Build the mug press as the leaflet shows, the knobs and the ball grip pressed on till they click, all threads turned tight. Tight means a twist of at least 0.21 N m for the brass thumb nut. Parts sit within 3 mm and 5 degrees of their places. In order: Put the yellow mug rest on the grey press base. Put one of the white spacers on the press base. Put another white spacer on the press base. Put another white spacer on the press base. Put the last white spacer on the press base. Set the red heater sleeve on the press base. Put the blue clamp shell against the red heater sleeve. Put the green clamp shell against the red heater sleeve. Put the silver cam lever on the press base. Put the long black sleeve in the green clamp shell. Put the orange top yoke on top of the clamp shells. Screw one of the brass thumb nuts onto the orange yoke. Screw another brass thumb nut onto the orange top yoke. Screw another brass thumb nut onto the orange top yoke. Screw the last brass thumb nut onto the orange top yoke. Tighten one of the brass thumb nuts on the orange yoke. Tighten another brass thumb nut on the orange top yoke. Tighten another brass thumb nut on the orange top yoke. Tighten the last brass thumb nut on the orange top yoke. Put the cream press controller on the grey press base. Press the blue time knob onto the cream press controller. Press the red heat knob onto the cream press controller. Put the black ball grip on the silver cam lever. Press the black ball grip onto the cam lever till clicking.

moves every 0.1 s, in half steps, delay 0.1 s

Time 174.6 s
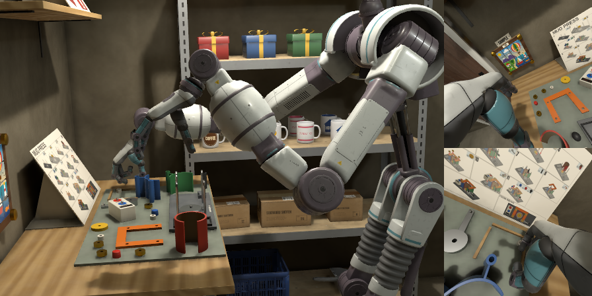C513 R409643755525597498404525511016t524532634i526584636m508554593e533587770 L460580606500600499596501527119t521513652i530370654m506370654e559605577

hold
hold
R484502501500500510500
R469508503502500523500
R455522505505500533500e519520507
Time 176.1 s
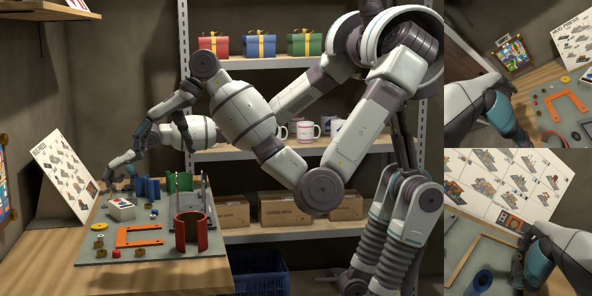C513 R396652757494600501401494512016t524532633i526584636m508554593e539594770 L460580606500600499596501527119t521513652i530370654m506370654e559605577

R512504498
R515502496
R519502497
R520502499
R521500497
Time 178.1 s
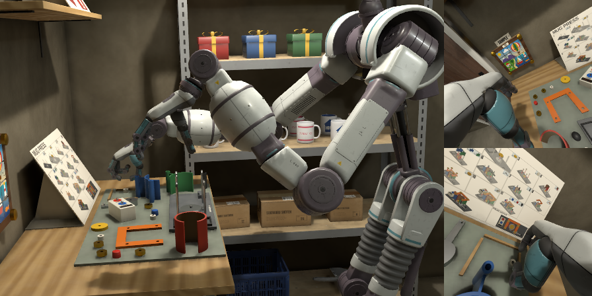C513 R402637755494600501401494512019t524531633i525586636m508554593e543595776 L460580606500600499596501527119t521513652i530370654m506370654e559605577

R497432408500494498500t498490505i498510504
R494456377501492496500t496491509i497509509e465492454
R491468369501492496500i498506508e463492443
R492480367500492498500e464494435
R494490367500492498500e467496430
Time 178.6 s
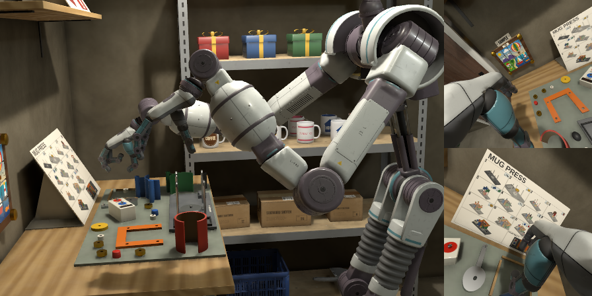C513 R401625730496600501400496506037t521519642i522598644m508554593e537593768 L460580606500600499596501527119t521513652i530370654m506370654e559605577

R494496367500492498500
R492500365498492498500t502500500
R492506367498492498500
R492514367500492498500
R494520367500492498500
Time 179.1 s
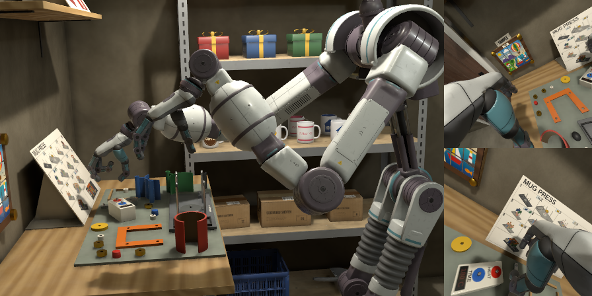C513 R398626692498600501400498498037t522519643i522598644m508554593e527591744 L460580606500600499596501527119t521513652i530370654m506370654e559605577

R495528369500492498500
R495538373500494498500e482484414
R493552383500494500500e485482417
R494566412500494500500
R497568443
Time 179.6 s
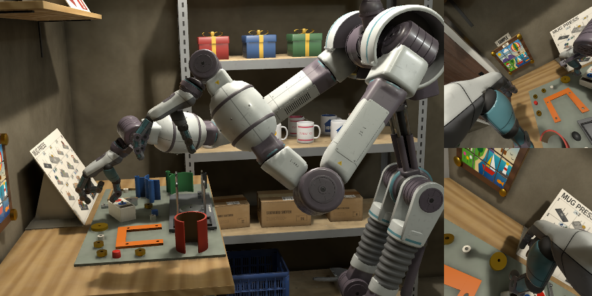C513 R397637662500600501400500492037t522519643i522598644m508554593e523587721 L460580606500600499596501527119t521513652i530370654m506370654e559605577

R500546476
R501518494
hold
hold
hold
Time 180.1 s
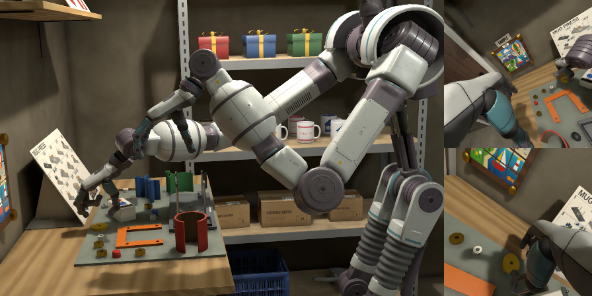C513 R397643658500600501400500492037t522519643i522598644m508554593e523587718 L460580606500600499596501527119t521514652i530370654m506370654e559605577

hold
R500520502
R500538502
R500548502
R500540500
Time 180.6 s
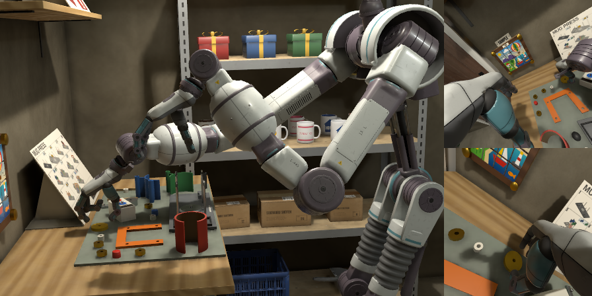C513 R397648659500600501400500492037t522519643i522598644m508554593e524587717 L460580606500600499596501527119t521513652i530370654m506370654e559605577

R500524500
hold
hold
hold
R500506500t501501497i501498497
R500510500t502504492i502495492
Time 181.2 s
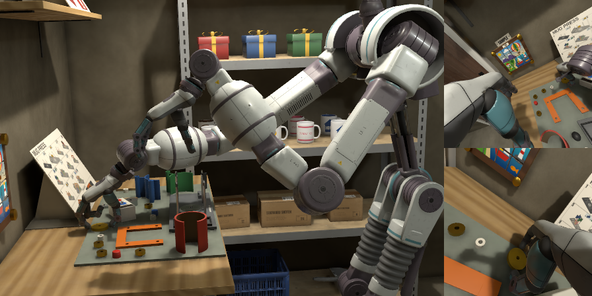C513 R397652659500600501400500492037t522519643i522598644m508554593e524588715 L460580606500600499596501527119t521513652i530370654m506370654e559605577

R500514500t502505492i502495492
R500512500t501505494i501496495
R500510500t500501501i499500500
R500508500t499503502i500495500m500500499
Rt500508501i501490499m500499496
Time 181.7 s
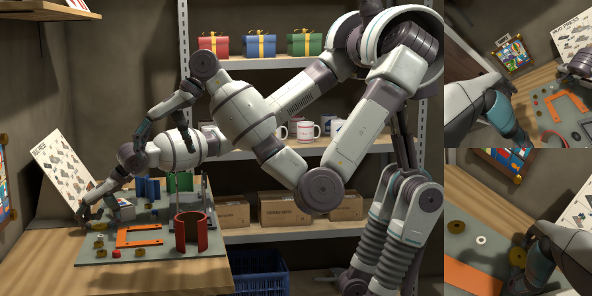C513 R397655659499600501400500492030t524523635i524593636m508554593e524588714 L460580606499600499596501527119t521513652i530370654m506370654e559605577

Rt500513499i502487497
R500506502m500500496
R500500502t501513497i502488496m500500496
R498486502m500500496
R498470502m500500496
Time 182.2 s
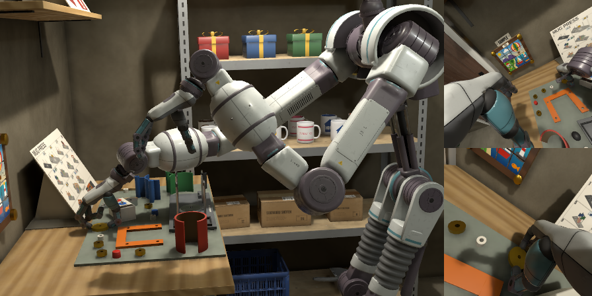C513 R397654659500600501400500492028t524525636i524591637m508554587e524588715 L460580606500600499596501527119t521513652i530370654m506370654e559605577

R500450500m500500496
R506438501
R512426504500498500500t500512497m500500497
R517414509500496498500e497500540
R530406515500492498500m500501498e502504551
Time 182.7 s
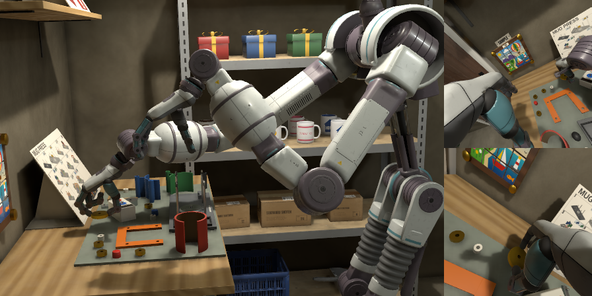C513 R398642659499600501400499491027t524525636i524591636m509554581e524588719 L460580606500600499596501527119t521513652i530370654m506370654e559605577

R543404519500490498500e507512558
R561410526500488498500m500502499e516518563
R574420530498484498500e521522570
R584434534498482498500
R591448537500480498500
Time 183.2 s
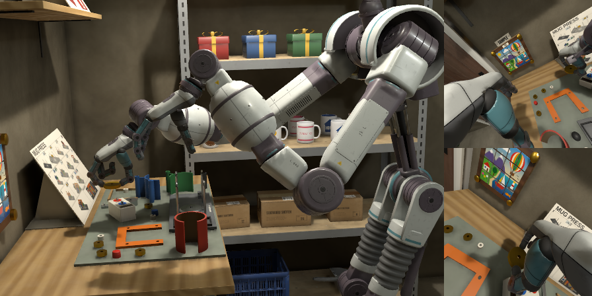C513 R412617665499600500402499481028t524525636i524591636m509556579e529594738 L460580606499600499596501527119t521513652i530370654m506370654e559605577

R599466541500478498500
R602476543501478496500
R604494544501478496500
R605508542501478496500
R603526541501478496500
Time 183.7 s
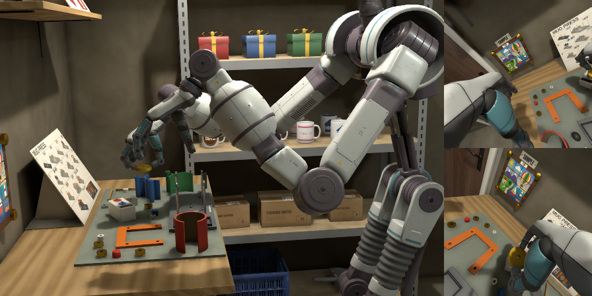C513 R438610676498600501407499463028t524525636i524591636m509556579e542603758 L460580606500600499596501527119t521513652i530370654m506370654e559605577

R599538541499478496500
R591556537498480498500e575524575
R584570534500482498500
R568582528500486498500
R553590521498488498500
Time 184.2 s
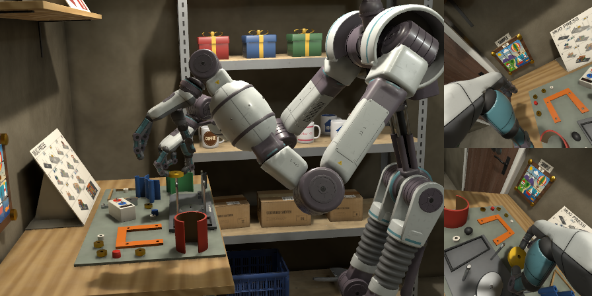C513 R461623685498600501415499447028t524525636i524591636m509556579e561609776 L460580606499600499596501527119t521513652i530370654m506370654e559605577

R536588514498492498500
R521578510500496498500
R512564504
R504548501
R502528498
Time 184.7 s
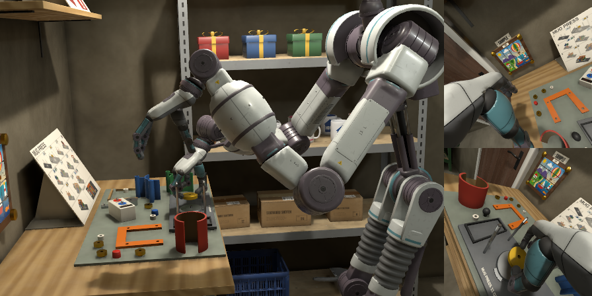C513 R468641688499600501418500443028t524525636i524591636m509556579e570613779 L460580606499600499596501527119t521514652i530370654m506370654e559605577

hold
hold
hold
R500506502
R500510502
R500512502
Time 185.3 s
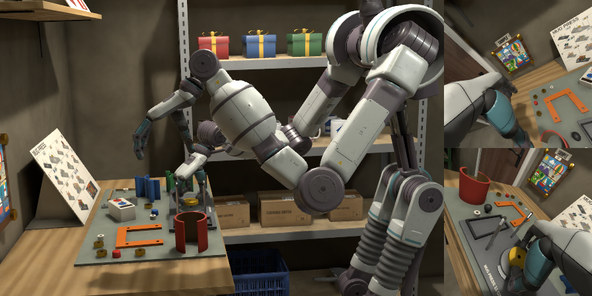C513 R468645688500600501418500443028t524525636i524591636m509556579e571614779 L460580606500600499596501527119t521514652i530370654m506370654e559605577

R500512500
R500512500
R500512500
R500512500
R500516500
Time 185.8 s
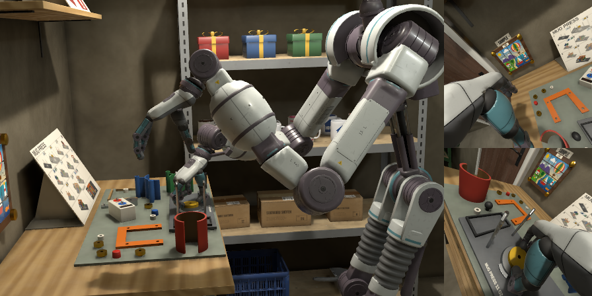C513 R468648688500600501418500443029t524524636i525591636m509556579e572614779 L460580606499600499596501527119t521513652i530370654m506370654e559605577

hold
hold
hold
hold
Li499500500m500508500
Li496500500m500532494
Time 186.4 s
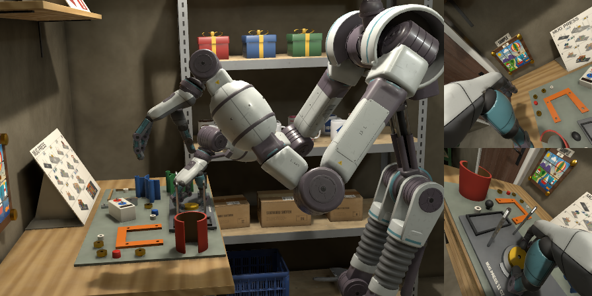C513 R468649688500600501418500443028t524524636i525591636m509556579e572614779 L460580606500600499596501527119t521514652i530370654m506372654e559605577

Li493500499m501561471
Li493500499m502562446
Lm502537453
Lm501512474
Lm501503491
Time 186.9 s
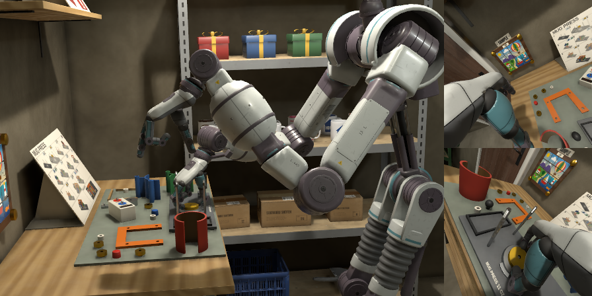C513 R468649688500600501418500443028t524524636i525591636m509556579e572614779 L460580606500600499596501527086t521514652i522371653m508444601e559605577

Lm501501493
hold
hold
hold
Ri501490497m500500499 L497500506502500500500i500502501
Rt500506499i501495499 L489498531506502501500t500496501i500511502
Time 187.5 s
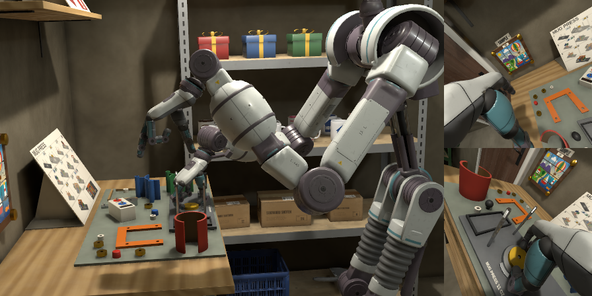C513 R468649688500600501418500443029t524524636i525591636m509556579e572614779 L460580606500600499596501527086t521514652i522371653m509445593e559605578

R500500500t500500501i500500501m500500501 L480496560512504504500t500493502i500514502
Rt501500500i500499500m500500501 L475500579515506505500t500491501i500514501
R498494502t500501500 L472508587515508505500t500490501i500510500
R500474502 L471516588515508505500t500489500i500510500e490512549
R502444502 L472522587517506505500t500490500i500510500e493502519
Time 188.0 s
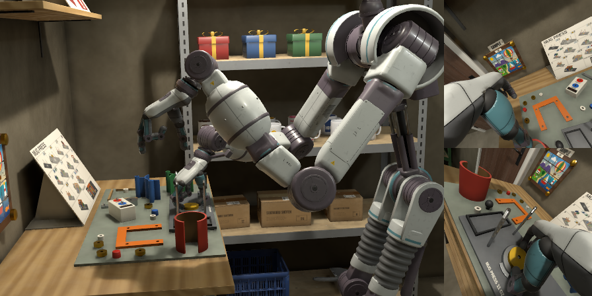C513 R468649688500600501418500443031t525523636i524592637m508556579e572614779 L455580621497600509597501523066t522504654i522388655m509445593e556607587

R506410503t500501499i500500501m500499502 L472528583517506505500t500491500i500511500e500504514
R509384506t500499499i500502500m500499506 L473534581517508505500t500491500i500511500e501502508
R516374511500502500500m500500507 L474542581518508503500t500491500i500511500e505506507
R525376518500504498500i500502500m500500508 L475548579518506503500t500491500i501511500e509510510
R542380527500506498500m500500507 L475554575516506503500t500491500i501506500e508508499
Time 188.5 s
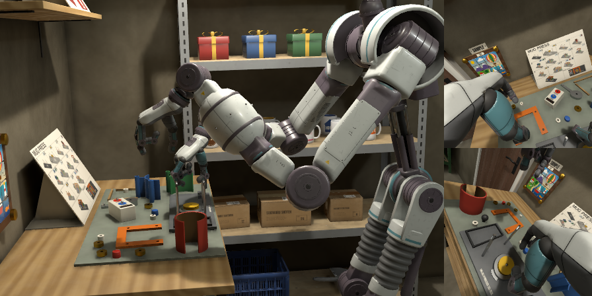C513 R471623690499600501417499444030t524524635i524592636m508555586e565608783 L447589646496597525599500516040t522487654i522407655m509445593e555608592

R555390533500508498500m500499505 L478560571515506505500t500490500i501506500e512512504
R566426539500508498500 L479568563513506504500t500490500i500504500e516518511
R565458537500508498500m500500502 L482574560514504502500t500490500e516512501
R542484527m500500501 L483578554512504502500t500495499i500506499e517510497
L484584546512504502500t501483496i503518495m500501497e521518508
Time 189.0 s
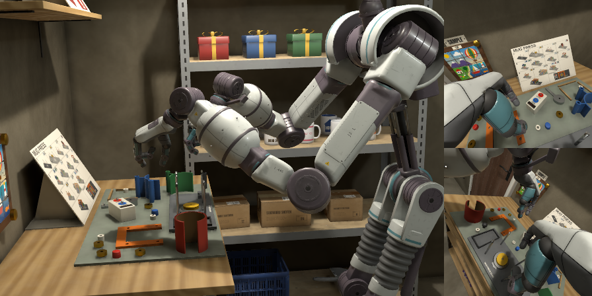C513 R484603698499600500414499449030t524523635i524593637m508554592e567604791 L442603662495593535599501511023t522474654i523415655m509445593e556610594

L486592538510502502500t500498500i500499500m500501500e526524514
R498504500 L489596531508502501500t499501500m500500501e520514489
L492594521506502503500t499505501e519508483
R502500500 L496598513e523514496
L498594510e527520509
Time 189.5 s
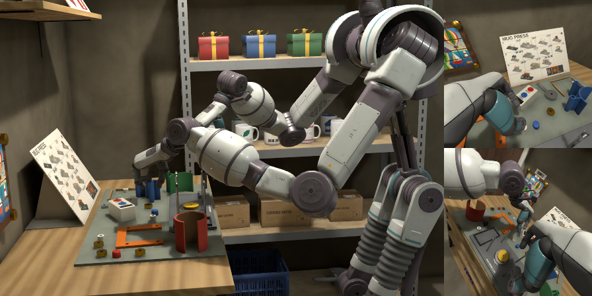C513 R486603699500600501413500450030t524523635i524593637m508554593e568604792 L438627673496591542600501508018t521469653i523416655m509446593e562613594

L499582504502500500500
L500552500
hold
hold
L500500500
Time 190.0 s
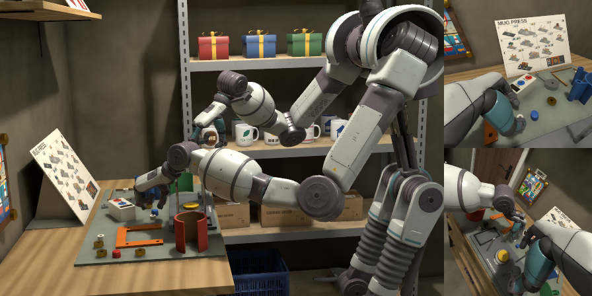C513 R486603699500600501413500450030t524523635i524593637m508554593e568604792 L438641674496590543600501508018t521469653i523415655m509445593e565616595

hold
hold
L502518500
L504536501
L504546501
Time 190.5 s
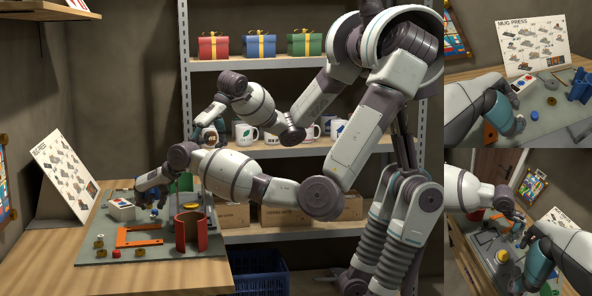C513 R486602699500600501413500450030t524523635i524593637m508554593e568604792 L438643674496590543600501508018t521469653i523415655m509445593e566616595

L500538500
L500524498
hold
hold
L500504500
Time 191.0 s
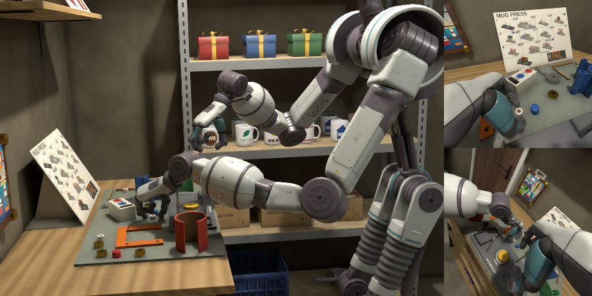C513 R486603699500600501413500450030t524523635i524593637m508554593e568604792 L438649674496590543600501508017t522468653i523415655m509445593e567617596

Lt499500501i500501500
Lt499496500i500505500
Lt499496500
Lt499495500i500505500
L498504500500498502500i500505500
Lt499495500i500505500
Lt499493499i500505500
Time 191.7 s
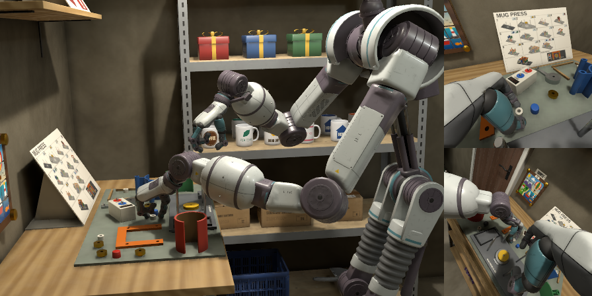C513 R486603699500600501413500450030t524523635i524593637m508554593e568604792 L438649674495590543600501509012t522467654i523423655m509445593e567618596

Lt499492499i500505500
Li501505500
Lt499493499i501506500
Lt499495499i500503499m500500499
Lt500493498i501504498m500501496
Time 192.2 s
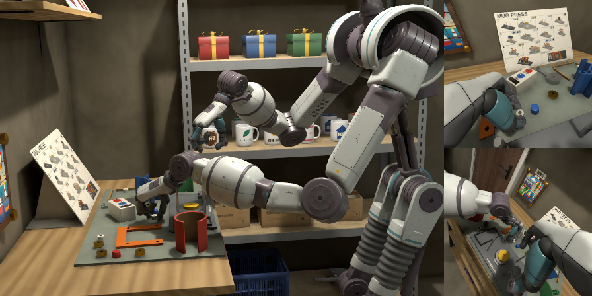C513 R486603699500600501413500450030t524523635i524593637m508554593e568604792 L438649674495590543600501509007t522464654i524428656m509445593e567618596

hold
Lt500490498i501506499m500500496
Lm500500496
hold
Lt499491498m500500496
